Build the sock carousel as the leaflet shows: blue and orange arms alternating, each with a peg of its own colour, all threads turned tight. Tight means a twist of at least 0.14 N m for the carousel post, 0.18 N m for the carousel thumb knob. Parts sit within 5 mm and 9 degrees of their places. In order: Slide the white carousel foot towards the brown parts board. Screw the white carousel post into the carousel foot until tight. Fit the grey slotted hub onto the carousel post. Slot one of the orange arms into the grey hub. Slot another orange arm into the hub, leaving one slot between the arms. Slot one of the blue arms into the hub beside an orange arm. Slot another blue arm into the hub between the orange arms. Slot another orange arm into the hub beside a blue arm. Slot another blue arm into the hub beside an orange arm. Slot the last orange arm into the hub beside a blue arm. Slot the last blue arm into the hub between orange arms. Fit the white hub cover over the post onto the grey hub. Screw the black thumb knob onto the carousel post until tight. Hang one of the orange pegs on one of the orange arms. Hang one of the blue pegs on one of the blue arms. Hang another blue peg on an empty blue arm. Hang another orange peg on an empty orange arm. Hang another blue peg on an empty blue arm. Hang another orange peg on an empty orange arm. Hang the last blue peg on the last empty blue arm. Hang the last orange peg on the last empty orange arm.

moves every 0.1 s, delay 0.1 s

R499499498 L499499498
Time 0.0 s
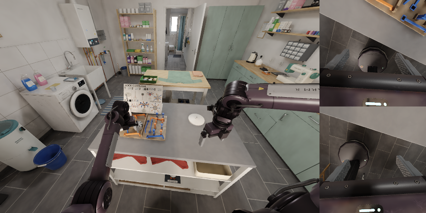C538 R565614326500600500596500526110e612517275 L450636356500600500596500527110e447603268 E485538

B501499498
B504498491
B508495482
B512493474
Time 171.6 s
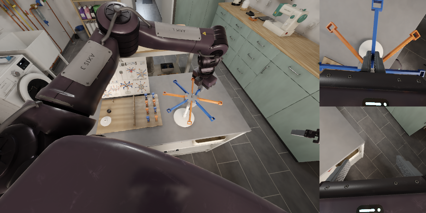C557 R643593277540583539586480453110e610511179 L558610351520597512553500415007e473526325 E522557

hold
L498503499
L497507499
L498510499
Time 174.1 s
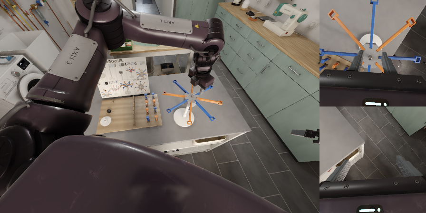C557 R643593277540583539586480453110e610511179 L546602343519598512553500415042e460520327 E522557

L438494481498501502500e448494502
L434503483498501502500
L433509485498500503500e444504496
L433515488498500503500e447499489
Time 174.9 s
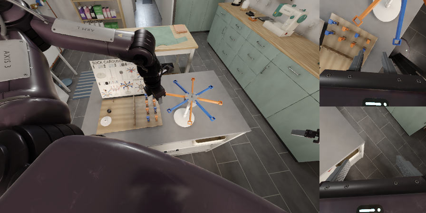C557 R644593277540583539586480453110e611511179 L494610333513599507552500414042e417521321 E522557

L437527495499500503500
L438529496498500503500
L439529497498501503500
L439530498499501503500
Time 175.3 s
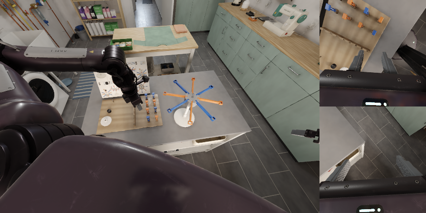C557 R644593277540583539586480453110e611512179 L467622331509599505551500414042e395533308 E522557

L440532499499500503500
L441533500499500503500
L442534501499501503500
L443534502499501503500
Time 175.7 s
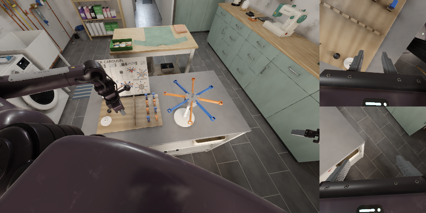C557 R644593277540583539586480453110e611512179 L441637331505600503550500414042e382545290 E522557

L443535502499501502500e492504480
L444537503499500502500e496499489
L445537505499500502500e499497498
L452534506500501502500e501498505
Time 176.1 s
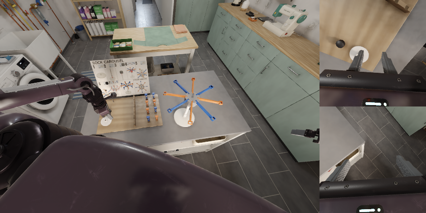C557 R644593277540583539586480453110e612512180 L415653333502600500550499413042e378547280 E522557

L459530505e502498510
L471522504
L483513503500500501500
L492506501
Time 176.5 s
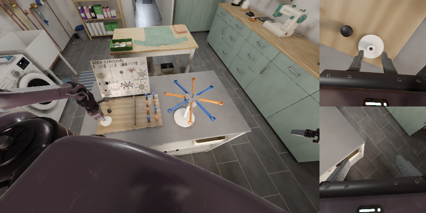C557 R644593277540583539586480453110e612512179 L399666335501600500549500413042e379546283 E522557

L498502500
hold
L500499498
hold
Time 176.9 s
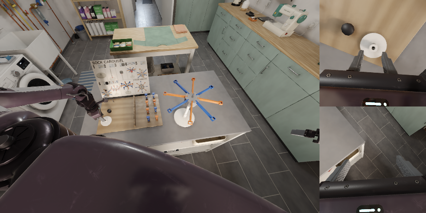C557 R644593277540583539586480453110e612512179 L398667336500600500549500413042e379547284 E522557

L500504499
L501512500
L501519499
L501521500
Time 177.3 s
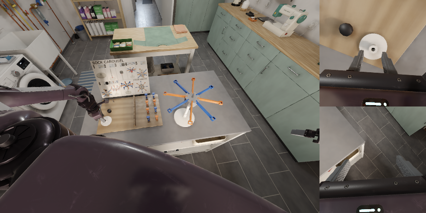C557 R644593277540583539586480453110e612512180 L398672336500600500549500413042e381547288 E522557

L500517499
L500511499501500500474
L500505499
L500502498
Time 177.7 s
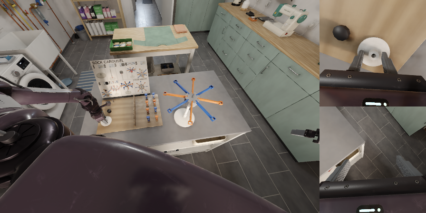C557 R644593277540583539586480453110e612512179 L398678336500600500549500413042e383549292 E522557

hold
hold
hold
hold
hold
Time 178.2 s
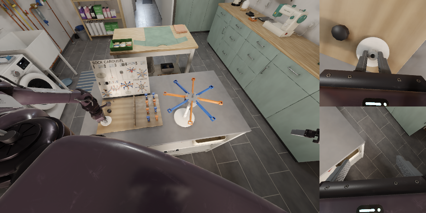C557 R644593277540583539586480453110e612512179 L398678336500600500549500413023e383549292 E522557

L500499499500500500490
hold
L501499499
hold
L501499499
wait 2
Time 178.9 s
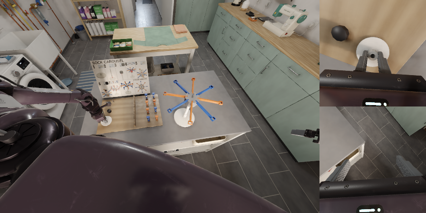C557 R644593277540583539586480453110e612512179 L399678336500600500549500413023e383549293 E522557

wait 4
L501491499
L505481499
L520474499
L536470501
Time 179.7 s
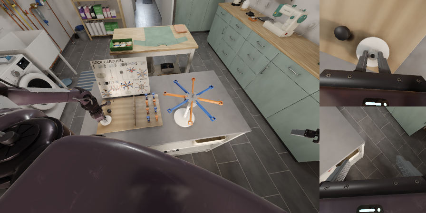C557 R644593277540583539586480453110e612512179 L400674336500600500549500413023e382548289 E522557

L547467502
L553466502
L556466503
L556467503
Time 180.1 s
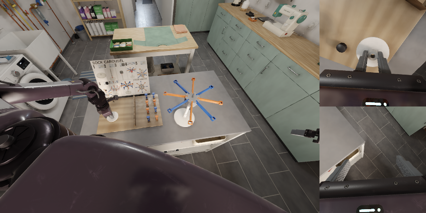C557 R644593277540583539586480453110e612512180 L419660337500600501549501413023e382547290 E522557

L555467502
L554467501
L554466502
Re501500501 L555465502e529490535
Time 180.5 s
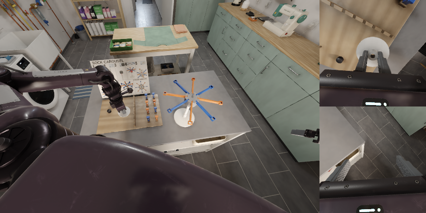C557 R644593277540583539586480453110e611512179 L443645338500600500549501413023e388546300 E522557

L555465502e535486536
L554466502e538479534
L554466502e543468531
L554465502e549458526
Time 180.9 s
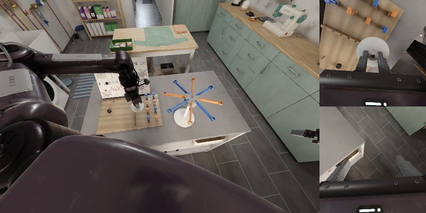C557 R644594277540583539586480453110e611512179 L471628339500600500549500413023e407535318 E522557

L554464502e552456519
L554465502e551463513
L554467502e553469508
L556470503e554475505
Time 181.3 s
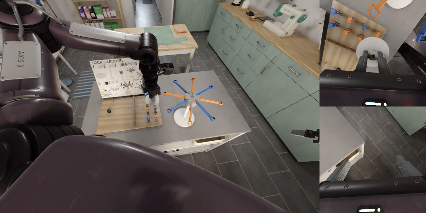C557 R643593277540583539586480453110e611511179 L492614340499600500549500413023e424521324 E522557

L557474503e557478501
L559479502e560482497
L560487503e561493495
L560496503e562504494
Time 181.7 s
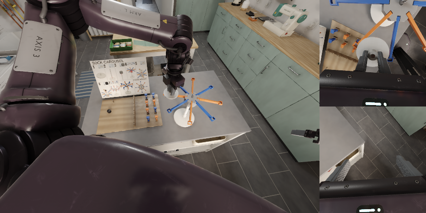C557 R644593277540583539586480453110e611511179 L518603342499600500549500413023e449511324 E522557

L553504502e556510493
L542508501e547513492
L527509501e532512493
L514506501
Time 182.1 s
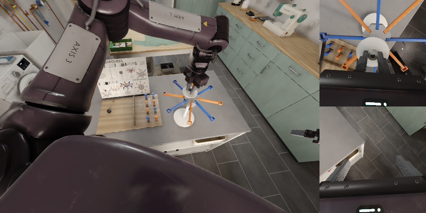C557 R643594277540583539586480453110e610511179 L542604343499600500549500413023e472514321 E522557

L505502500
hold
hold
hold
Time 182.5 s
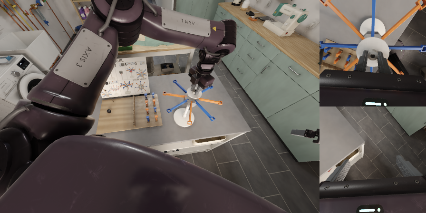C557 R643593277540583539586480453110e610511179 L547606343500600500549500413023e477516320 E522557

hold
hold
L497500499
L496500500
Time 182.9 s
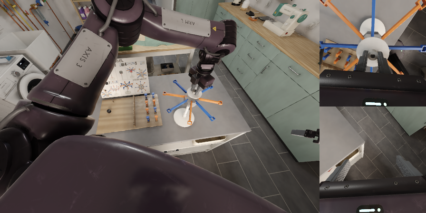C557 R643593277540583539586480453110e610511179 L547606343500600500549500413023e477516320 E522557

hold
hold
hold
L498503498
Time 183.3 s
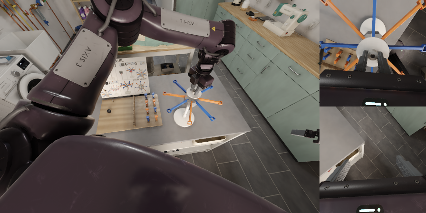C557 R643593277540583539586480453110e610511179 L546606343500600500549500413023e477516320 E522557

L498507498
L498508499
L498507500
L498504500
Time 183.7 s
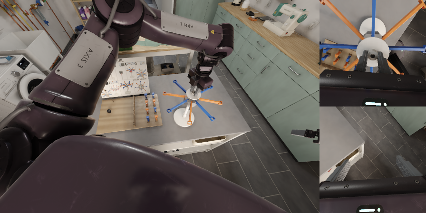C557 R643593277540583539586480453110e610511179 L546609343500600500549500413023e477518321 E522557

L498501499
hold
hold
L498506499
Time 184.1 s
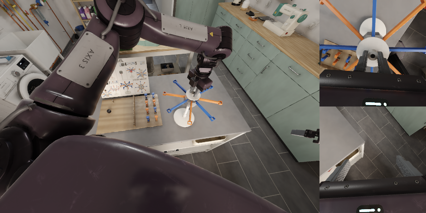C557 R643593277540583539586480453110e610511179 L546610343500600500549500413023e477518321 E522557

L498513499
L498512499
L499508499500500500513
hold
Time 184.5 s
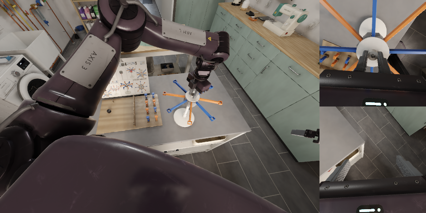C557 R643593277540583539586480453110e610511179 L546614343499600500549500413023e478521321 E522557

L498500499
hold
hold
hold
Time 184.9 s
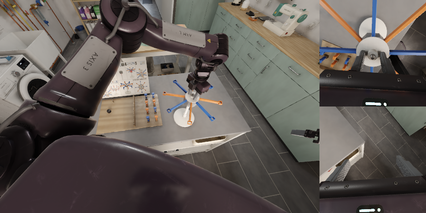C557 R643593277540583539586480453110e610511179 L546615343499600500549500413036e478521322 E522557

hold
hold
L494491499
L485484500500499499510
L465484502e469485506
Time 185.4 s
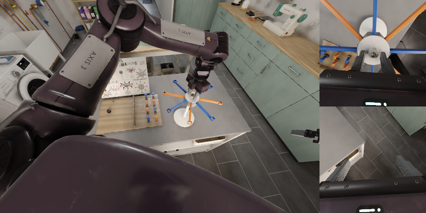C557 R643593277540583539586480453110e610511179 L544613343500600500549500413036e477520322 E522557

L445488504500499500500
L435494505500498500500
L432500505
L433506505500498500500e446500501
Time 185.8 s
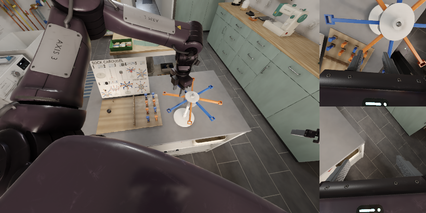C557 R643593277540583539586480453110e610511179 L518609346500600500551500414046e449515326 E522557

L435512504500498501500e448502497
L437516504500498501500e451506494
L437520504500498500500e451511491
L437523504500498500500e450521490
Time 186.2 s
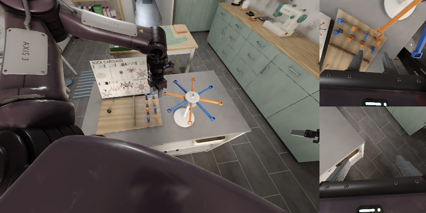C557 R644593277540583539586480453110e611511179 L493615348500600500554500416046e431516324 E522557

L437526504499497500500e453526488
L438528504499497500500e456529485
L440529504500498501500e459530482
L441531504501498501500e463531479
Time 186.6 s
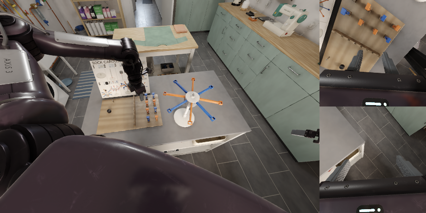C557 R644593277540583539586480453110e611511179 L466627350501600499557499418046e409527318 E522557

L442532504501497500500e468528477
L443532504500497500500e474525478
L443532504500498500500e478521479
L443533504501498500500e483517481
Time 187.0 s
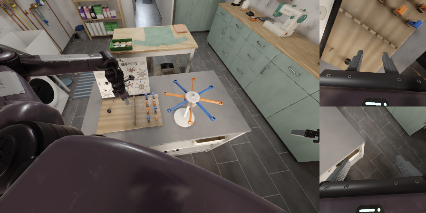C557 R644593277540583539586480453110e611511179 L441641353500600500560499420046e394539307 E522557

L443533504501498501500e489513486
L444534503500498501500
L446533504500498500500
L453529504501498500500
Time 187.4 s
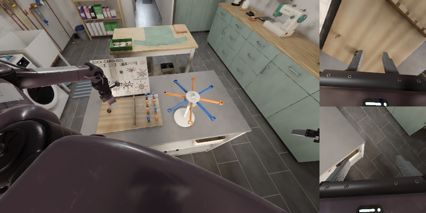C557 R644592277540583539586480453110e611511179 L415656355500600499562499422046e388545300 E522557

L460525502
L473517501
L484509500
L493503500
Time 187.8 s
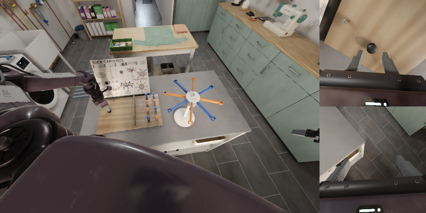C557 R644592277540583539586480453110e612511179 L400666356500600500563500423046e388547300 E522557

hold
hold
hold
hold
L501499498
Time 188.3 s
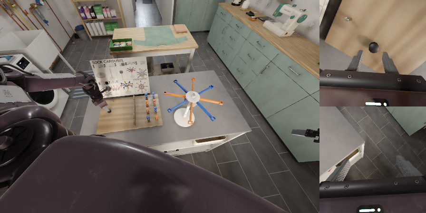C557 R644593277540583539586480453110e611511179 L399667356500600500563500423046e388548301 E522557

L502499498
hold
hold
hold
L501507499
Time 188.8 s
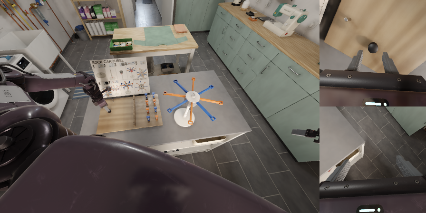C557 R644593277540583539586480453110e611511179 L399667356500600500563500423046e388548301 E522557

L501515499
L501520499
L500521499
L500516499
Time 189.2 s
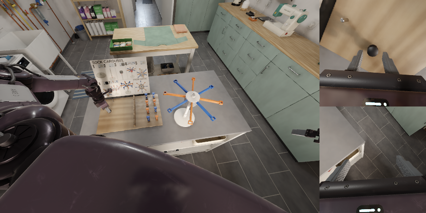C557 R644593277540583539586480453110e611511179 L400673356500600500564500423046e391550304 E522557

L500509499
hold
hold
L500499499500500500475
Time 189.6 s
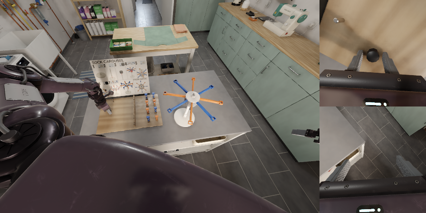C557 R644593277540583539586480453110e611511179 L400678356500600500564500423046e393552306 E522557

hold
L500500499
hold
hold
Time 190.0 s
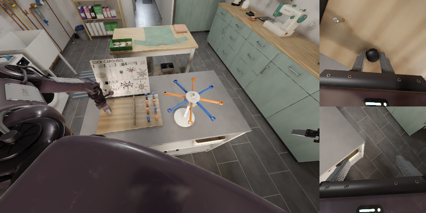C557 R644593277540583539586480453110e611511179 L400678356500600500564500423029e393552306 E522557

hold
hold
L500500499500500500490
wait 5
L502492499
L505482498500499500500
L519472497500498500500
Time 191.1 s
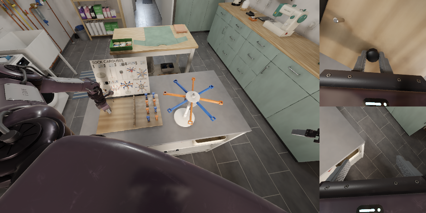C557 R644593277540583539586480453110e611511179 L400677356500600500563500423029e393552305 E522557

L534465496500497500500
L545462495500496500500
L551463495500495500500
L553464495500494500500
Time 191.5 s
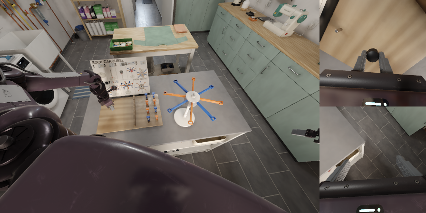C557 R644592277540583539586480453110e611511179 L416661355500600501568500426029e389547301 E522557

L553464495499493500500
L553465495499493500500
L554466495500493500500
L554466494500493499500
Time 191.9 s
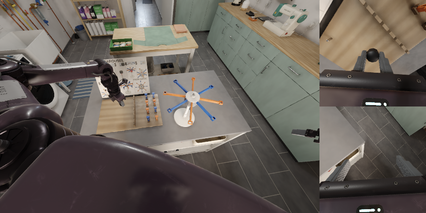C557 R644593277540583539586480453110e611511179 L437647353499600500574500433029e391545305 E522557

L553467494499492499500e523489523
L554467495500492500500e531487527
L555467495500492500500e535481527
L555469494499492499500e540470525
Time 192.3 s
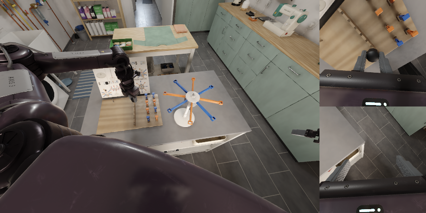C557 R644593277540583539586480453110e611511179 L461632351500600500581500442029e401541314 E522557

L555469494500492500500e546462522
L555470495500492500500e549466518
L556471494500492499500e550471513
L556473494500492499500e551475509
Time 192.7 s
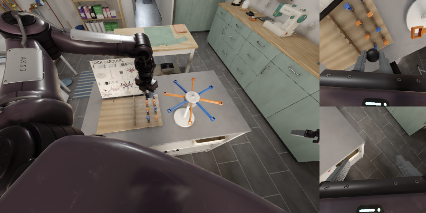C557 R644593277540583539586480453110e611511179 L486619349500600500588500452029e420527324 E522557

L557476495500492500500
L559480495500493500500
L560485494500494499500e559488499
L560489494500494499500e560489494
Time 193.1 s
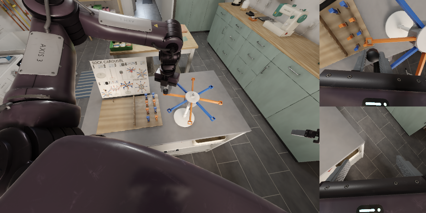C557 R644593277540583539586480453110e611511179 L515608346499600500593500464029e450517326 E522557

L559493494501495499500e560500493
L552499494500496499500e554506491
L542501496500497499500
L528501497
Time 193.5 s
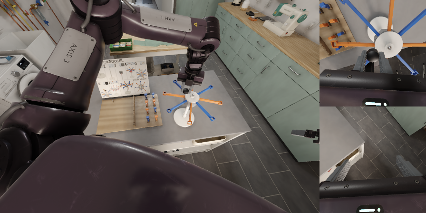C557 R643593277540583539586480453110e610511179 L537606344499600499596500471029e468517324 E522557

L516501498500499500500
L506500499
hold
hold
